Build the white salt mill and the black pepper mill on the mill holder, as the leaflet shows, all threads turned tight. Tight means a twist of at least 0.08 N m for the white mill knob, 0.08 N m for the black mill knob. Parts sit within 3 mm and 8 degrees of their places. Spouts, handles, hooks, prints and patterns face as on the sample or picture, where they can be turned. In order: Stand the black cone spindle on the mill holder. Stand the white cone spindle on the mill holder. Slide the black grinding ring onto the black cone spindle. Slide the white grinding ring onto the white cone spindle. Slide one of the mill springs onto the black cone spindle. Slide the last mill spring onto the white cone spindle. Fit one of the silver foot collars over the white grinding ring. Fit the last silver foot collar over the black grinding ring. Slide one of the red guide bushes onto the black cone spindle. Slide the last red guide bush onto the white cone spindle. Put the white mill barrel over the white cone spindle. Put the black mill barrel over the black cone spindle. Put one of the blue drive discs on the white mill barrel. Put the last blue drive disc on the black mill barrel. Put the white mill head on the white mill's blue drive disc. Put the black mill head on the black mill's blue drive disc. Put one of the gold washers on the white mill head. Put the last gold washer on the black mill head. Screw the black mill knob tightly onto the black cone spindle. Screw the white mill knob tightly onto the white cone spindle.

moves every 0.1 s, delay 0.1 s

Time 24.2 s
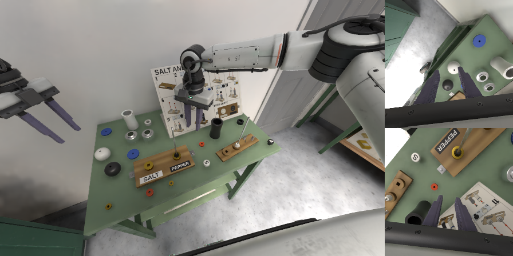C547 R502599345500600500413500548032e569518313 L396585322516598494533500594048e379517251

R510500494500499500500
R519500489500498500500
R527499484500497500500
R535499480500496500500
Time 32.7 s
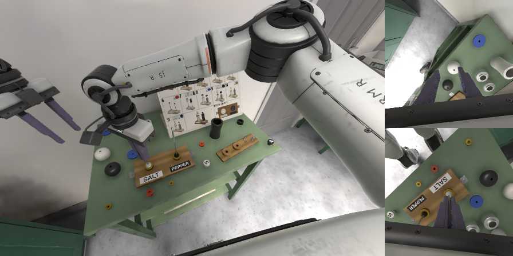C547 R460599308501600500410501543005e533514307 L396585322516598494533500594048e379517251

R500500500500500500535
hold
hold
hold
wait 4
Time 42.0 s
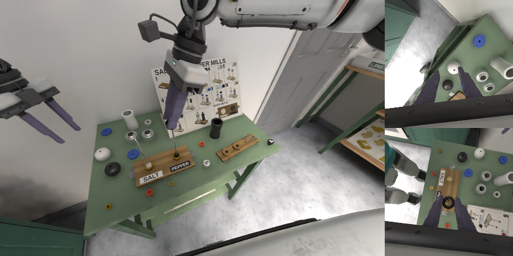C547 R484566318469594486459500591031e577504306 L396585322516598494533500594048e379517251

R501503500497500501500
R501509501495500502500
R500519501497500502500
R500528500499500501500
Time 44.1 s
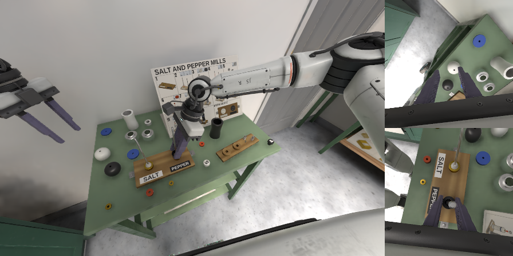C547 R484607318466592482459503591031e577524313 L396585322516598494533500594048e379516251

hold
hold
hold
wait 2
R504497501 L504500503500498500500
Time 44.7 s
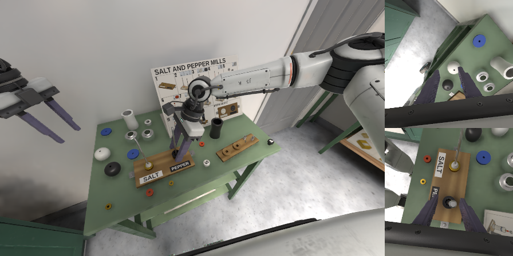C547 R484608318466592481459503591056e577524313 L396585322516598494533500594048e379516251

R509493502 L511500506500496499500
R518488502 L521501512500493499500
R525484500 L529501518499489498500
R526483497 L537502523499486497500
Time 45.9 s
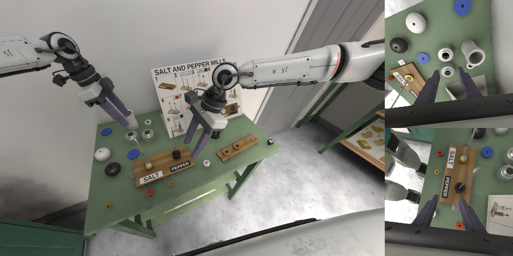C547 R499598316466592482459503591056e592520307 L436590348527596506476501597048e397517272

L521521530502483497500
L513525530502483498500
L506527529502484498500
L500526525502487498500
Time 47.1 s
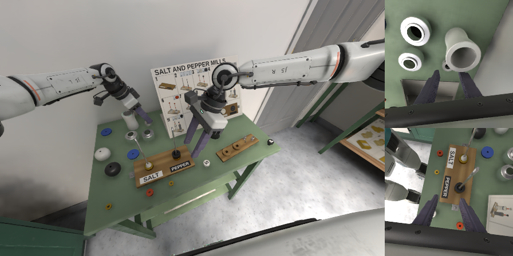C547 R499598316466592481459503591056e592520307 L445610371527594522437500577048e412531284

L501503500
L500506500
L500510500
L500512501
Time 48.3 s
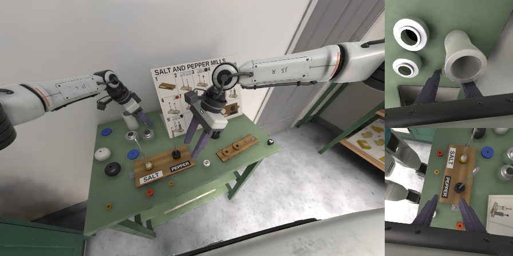C547 R499598316466592481459503591056e592520307 L445616371527594521437501578048e413535284

hold
hold
hold
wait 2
L500495500
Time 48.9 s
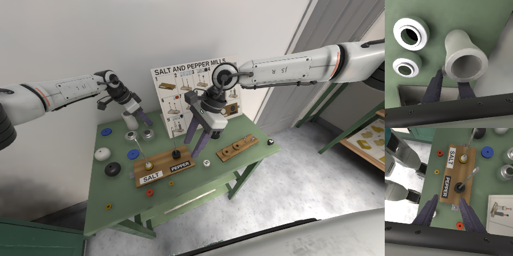C547 R499598316466592481459503591056e592520307 L445616371527594521437500578032e414535284

L500488498
L502479492
L505472484
L507466476e480466485
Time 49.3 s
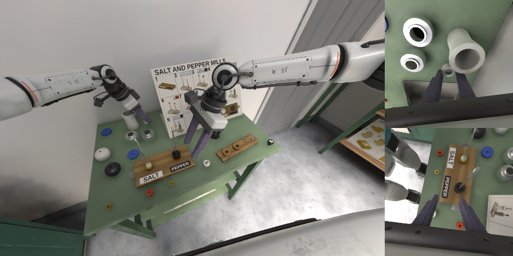C547 R499598316466592481459503591056e592520307 L446609368526594522437500577032e411531283

L509463470
L510463467
L510465465
L511466463
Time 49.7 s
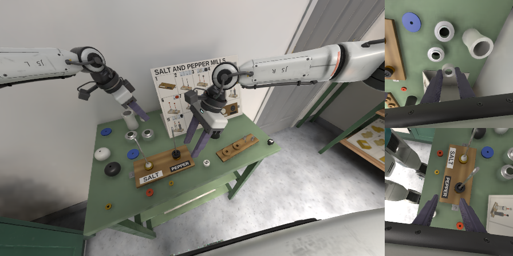C547 R499598316466592481459503591056e592520307 L449595357526594522437499577032e402516275

L512467463
L512468462e489474476
L511469461
L511471460
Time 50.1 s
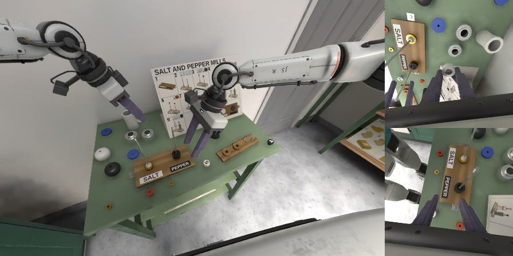C547 R499598316466592481459503591056e592520307 L455578338526594522437500577032e395504264

L511474459
L510478459
L510483460e492487476
L507490465e494490480
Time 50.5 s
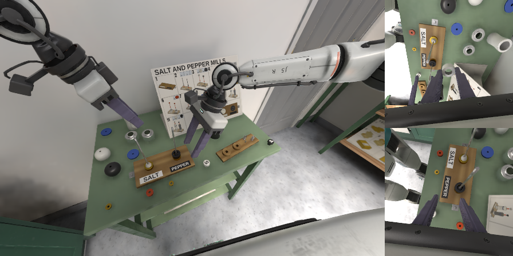C547 R499598316466592481459503591056e592520307 L459568320526594522437500577032e390496253

L505496472
L503499482
L502501489
L501501495
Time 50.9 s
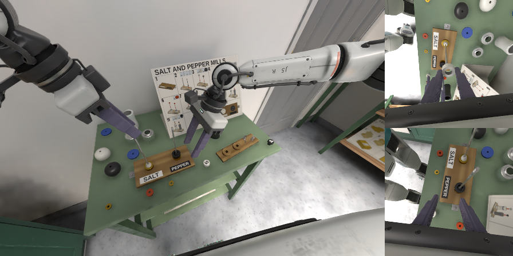C547 R499598316466592481459503591056e592520307 L461566310527594522437500577032e388493245

hold
hold
hold
L500505500
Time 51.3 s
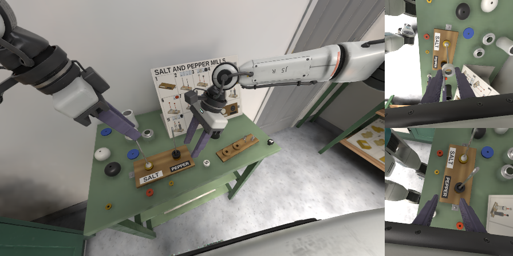C547 R499598316466592481459503591056e592520307 L461566309527594521437500577032e387493245

L500511500
L500520500
L500529501
L500535500e500507509
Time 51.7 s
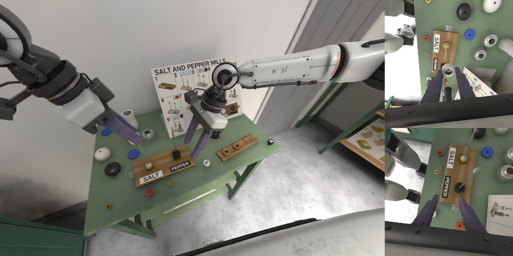C547 R499598316466592481459503591056e592520307 L461573309527594521437500577032e387495246

L500539500e500508510
L500540500e501510512
L500540500e499516514
L500539500e497522515
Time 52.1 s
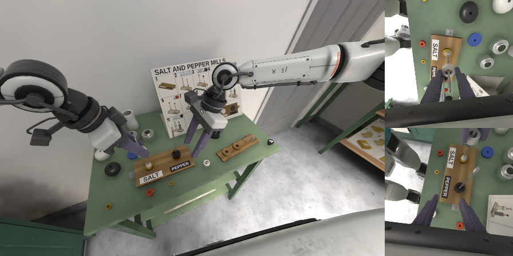C547 R499598316466592481459503591056e592520307 L461590309527594521437500578032e388499251

L500537500e495525514
L500532500e495525511
L500525500
L500517500
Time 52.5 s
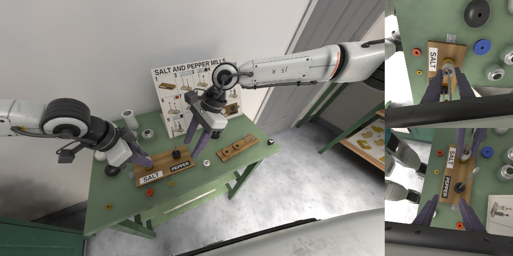C547 R499598316466592481459503591056e592520307 L461606309527594521437501578032e386509258

L500510500e498510503
hold
L499501500
hold
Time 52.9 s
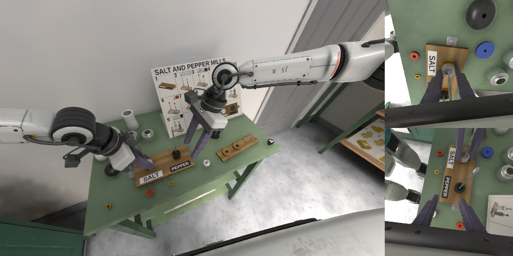C547 R499598316466592481459503591056e592520307 L461609309527594521437500577032e386513259

hold
L500501500500500500523
hold
hold
hold
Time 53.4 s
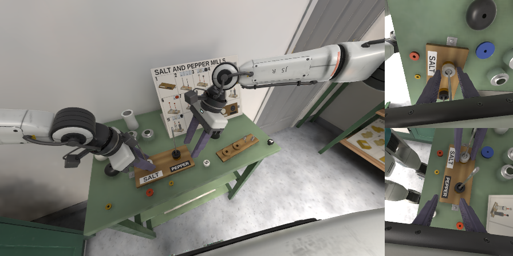C547 R499598316466592481459503591056e592520307 L461610309527594521437500577053e385514259

hold
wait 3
R505500502500502500500 L497497497
R511501504500504499500 L492494494
R520502507500507499500e517497491 L484489493
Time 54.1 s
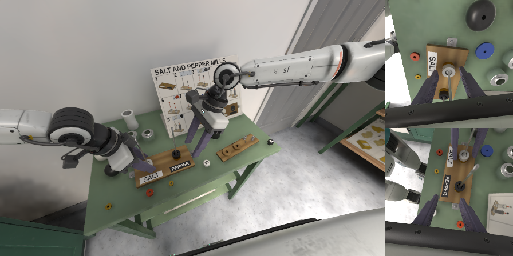C547 R500598317466592482460503591056e593520307 L461609308527594521437500577055e385513258

R529503511501510499500 L477485495
R538504514501512499500 L470484503
R544504517501514498500 L465485514
R547504517501516498500 L464489525
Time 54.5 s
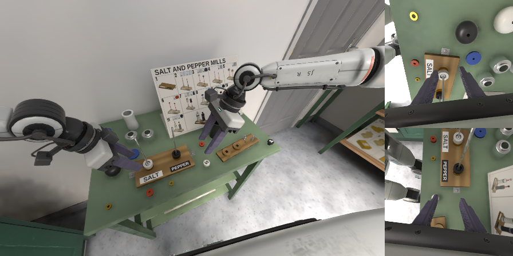C547 R515599322465593489476503597056e603520301 L449602308527594522437500577055e378514248

R548505517501516498470e531504474 L465493531
R548505518501515497500 L467495533
R547504518500515497500 L470497532
R547504517500516497500 L476498527
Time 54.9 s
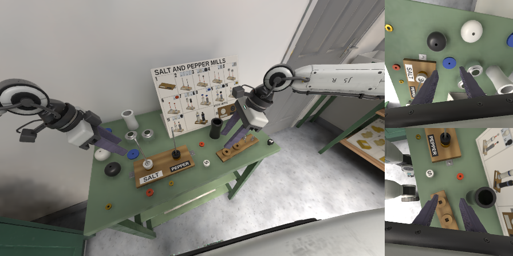C547 R533601329466594498497501600056e617522290 L435599320527594521437501577055e376517246

R547505517501516497500 L482499521e504500508
R545505516501515498500 L488499514
R541505515500513498500 L493500508
R534504512500511498500 L497500504
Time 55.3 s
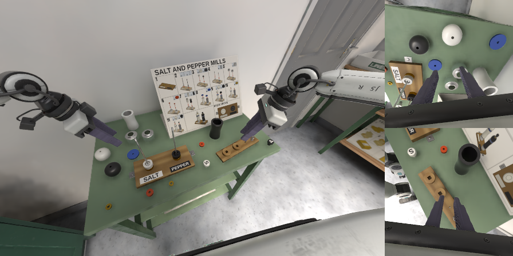C547 R554603337469595506521501598026e626527279 L427599329527594521437501578055e377518249

R526503509500509498500
R518503506500506499500
R511502504500503499500
hold
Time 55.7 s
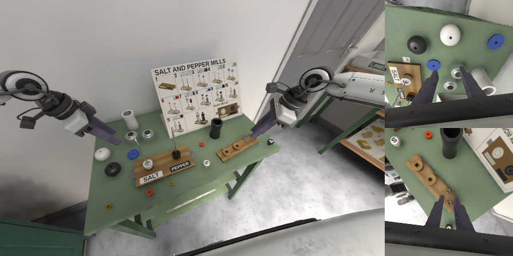C547 R567605341472595510535500594026e629530274 L426599330527594521437500578055e377518250

hold
hold
R500500500
hold
R500503500
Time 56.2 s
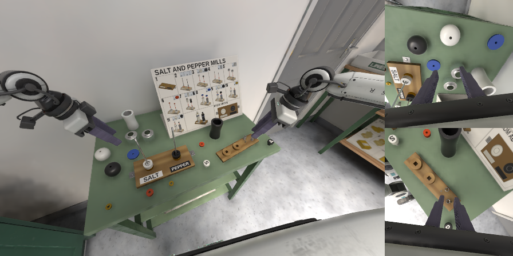C547 R567605341473596510535500594026e629530274 L426599330527594521437500578055e377518250

R499506500
R499509500
R500512500
R500510501
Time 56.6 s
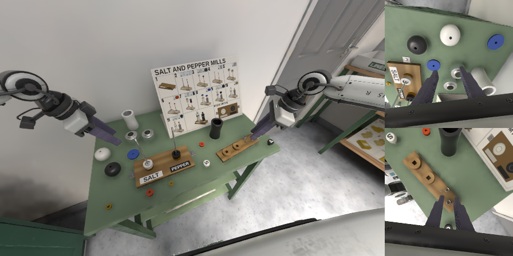C547 R567608341473596510535500594026e629530275 L426599330527594521437500577055e377518250

R499506501
hold
hold
R500500500500500500483
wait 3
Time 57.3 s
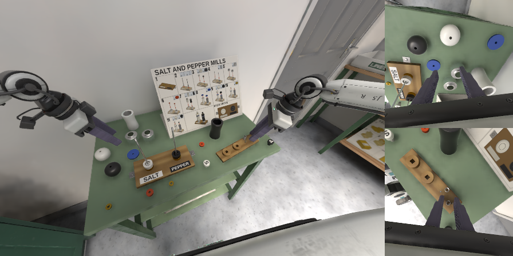C547 R567611341473596510535500594026e629531275 L426599330527594521437500577055e377518250

hold
hold
hold
hold
R500495500
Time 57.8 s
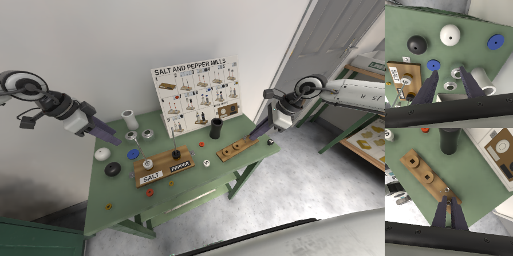C547 R567611341473596510535500594011e629531275 L426599330527594521437500577055e377518250

R500489500
R497482499500501500500
R492478497
R480474492500502500500
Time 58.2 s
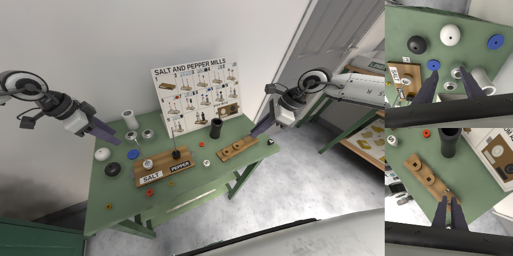C547 R566606341473596510536500593011e629530275 L426599330527594521437500577055e377518250

R467472488500503500500
R459473486500504500500
R456475486500505500500
R454476486500505500500
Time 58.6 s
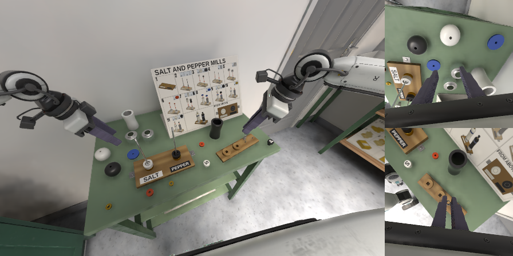C547 R551593336474596512541500591011e627526278 L426599330527594521437500577055e377518250

R453477485499504500500e478476522
R452478486499504500500e474474523
R452479487500504501500e470475522
R452480486500504501500
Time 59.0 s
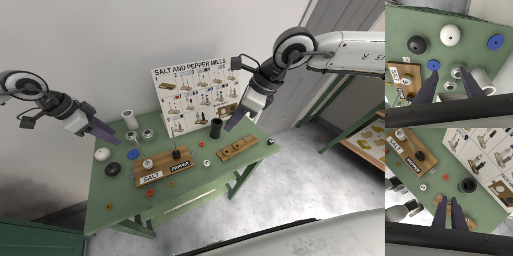C547 R530583330475596514547500588011e617516288 L426599330527594521437500577055e377518250

R452480486500505501500
R452480487500505501500
R452480488500504501500e458475514
R453480489500504500500
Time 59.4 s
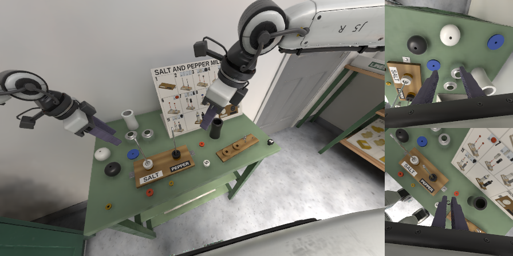C547 R508573324476596516553500585011e601505297 L426599330527594521437500577055e377518250

R456482489500504501500
R463485491500503501500
R471488493500502501500
R480492495
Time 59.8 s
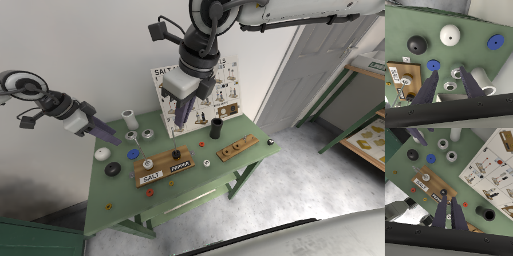C547 R491566319477596517558500582011e582497301 L426599330527594521437500577055e377518250

R488496497
R495498499
hold
R500500500500501500500
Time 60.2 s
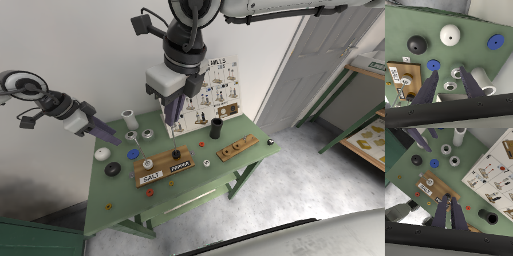C547 R486564318476596517558500581011e577495301 L426599330527594521437500577055e377518250

hold
R500500501500500500500
hold
hold
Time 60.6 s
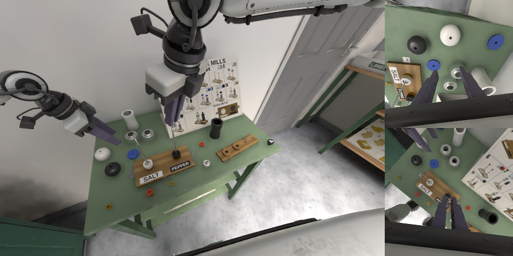C547 R486564318477596517559500581011e577495301 L426599330527594521437500577055e377518250

hold
R499501501
R497503502
R496503503
R496503503
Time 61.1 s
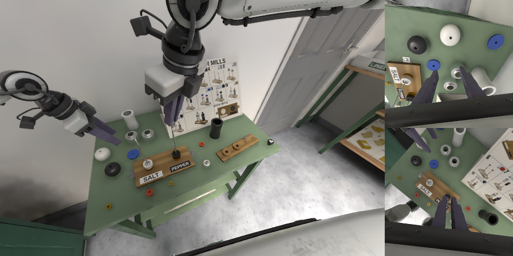C547 R485565319476596517558500581011e576495302 L426599330527594521437500577055e377518250

R498504502
R499505501
R499505500
R500505500
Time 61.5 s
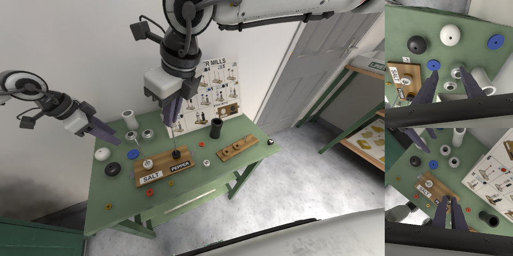C547 R484567320476596517559500581011e575496302 L426599330527594521437500577055e377518250

hold
hold
hold
R500505500
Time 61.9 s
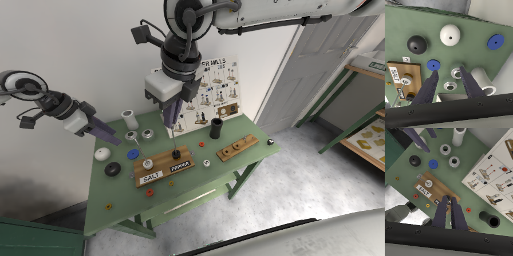C547 R484568320476596517558500581011e575496303 L426599330527594521437500577055e377518250

R500511500e499501501
R500522500e498504503
R500531500
R500537500
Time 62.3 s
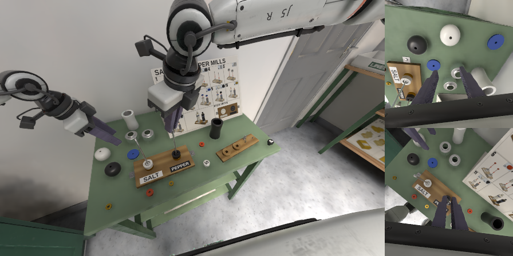C547 R484575320476596517558500581011e574497303 L426599330527594521437500577055e377518250

R500540500
R500541500
R500539500
R500534500e493511506
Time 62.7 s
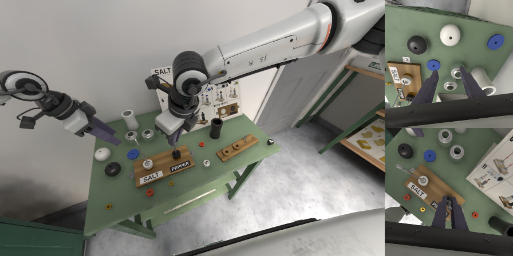C547 R484593320477596517558500581011e572504307 L426599330527594521437500577055e377518250

R500527500
R500518500
R500511500
hold
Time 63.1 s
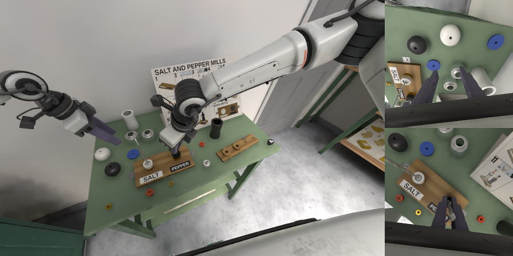C547 R484603320476596517558500581011e569509310 L426599330527594521437500577055e377518250

R500501500
hold
hold
R500500500500500500523
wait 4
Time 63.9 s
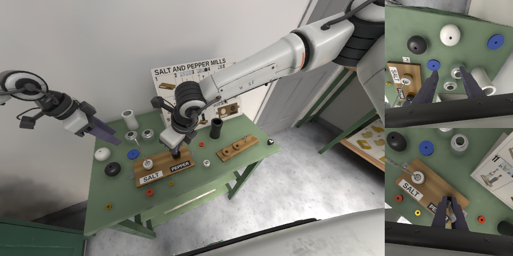C547 R484604320476596517558500581019e569509310 L426599330527594521437500577055e377518250

hold
hold
hold
R505500496500501500500
R512499492500502500500
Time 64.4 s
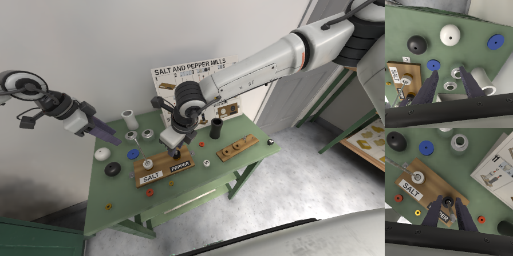C547 R484604319476596517559500581034e569509310 L426599330527594521437500577055e377518249

R523497489500504500500
R535497489500506500500
R545497497500509500500e540495488
R552497507500511499500e546497484
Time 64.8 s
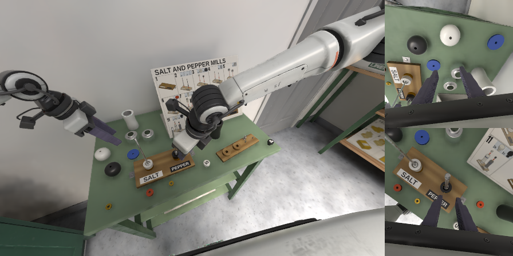C547 R494603315477596519563500577034e578507308 L426599330527594521437500577055e377518250

R553498515499511499500e548502481
R551499520499510500492e548509479
R550500524500510500500e547521479
R550501526500510499500e544524478
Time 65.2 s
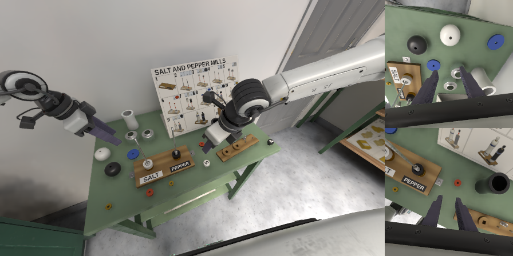C547 R517602321480596521575501566034e599509299 L426599330527594521437500577055e377518249

R550502527500510499500e538526477
R549502526500510499500
R548503525500510499500
R545504524501509499500e521519480
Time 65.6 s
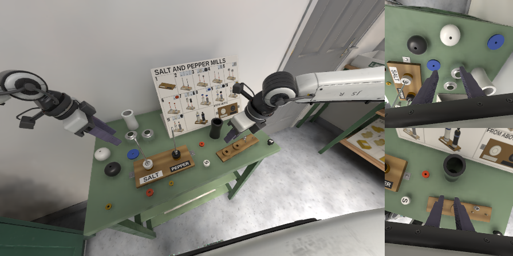C547 R541603334484596524585501552026e617519289 L426599330527594521437500578055e377518249

R539504520501508499500
R531503515500507500500
R521502510500505500500
R512502506
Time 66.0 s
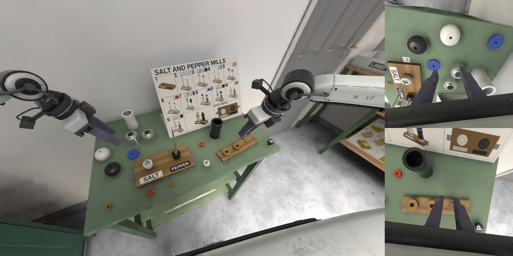C547 R556604341487596526590501543026e625526281 L426599330527594521437500577055e377518249

R505501503
hold
hold
hold
R500503500
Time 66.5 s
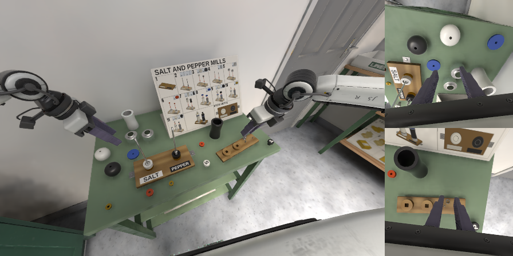C547 R559605343488596526591500541026e626527279 L426599330527594521437500577055e377518250

R500506500
R499509500
R499511500
R499510500500501499500
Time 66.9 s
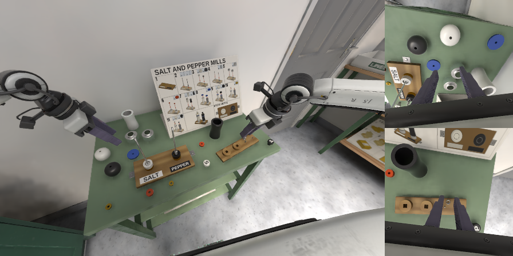C547 R559607343488596526591500541026e626527280 L426599330527594521437500577055e377518250

R500506500
R500503500501500500500
R500501500
hold
